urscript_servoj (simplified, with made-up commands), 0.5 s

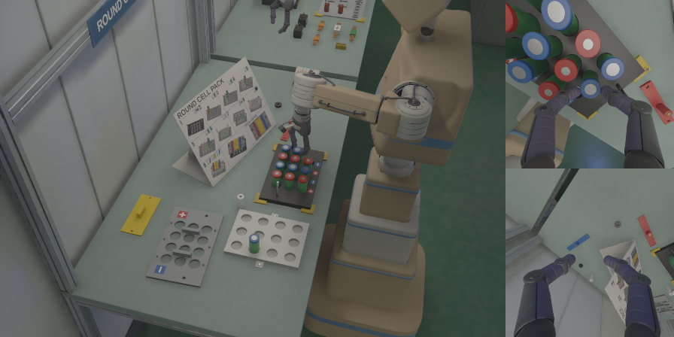R joints 125 29 -129 69 -69 27 -5, 533 -358 332, 24 0 -97, -68 72 -17, 44, tips 0 -30 146, 0 30 147. L joints 89 -9 -117 80 -63 3 -45, 350 31 79, 0 0 -100, 71 -70 1, 30, tips 0 25 146, 0 -22 147. Torso joints 596. Base. Camera 147 1421 1369, 18 -68 -71, -96 -26 0
right: servoj([2.1817, 0.5036, -2.2578, 1.2091, -1.2041, 0.4639, -0.0893])
right: rq_move(167)
right: set_thumb([0.000, -0.030, 0.146])
right: set_index([0.000, 0.030, 0.147])
left: servoj([1.5612, -0.1522, -2.0387, 1.3934, -1.1029, 0.0568, -0.7877])
left: rq_move(195)
left: set_thumb([0.000, 0.025, 0.146])
left: set_index([0.000, -0.022, 0.147])
set_torso([0.596])
set_base([0.000, 0.000, 0.0000])

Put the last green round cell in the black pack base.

right: servoj([2.1815, 0.5028, -2.2578, 1.2087, -1.2043, 0.4640, -0.0890])
right: set_thumb([0.000, -0.031, 0.146])
left: servoj([1.6787, 0.1691, -2.0048, 1.7063, -1.1395, 0.0401, -0.8268])
left: rq_move(169)
left: set_thumb([0.000, 0.030, 0.146])
left: set_index([0.000, -0.029, 0.147])
